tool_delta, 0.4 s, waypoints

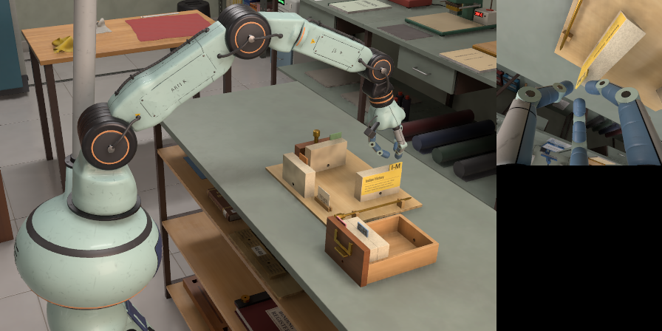R 379 759 1524, 30 95 7, -41 7 91, 20, tips 0 -18 146, 15 9 146, -16 9 146. Base. Camera 898, 0 47 89, 100 0 0

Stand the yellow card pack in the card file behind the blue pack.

R497504505500499500499t500500500i499500500m500500500 B500500500
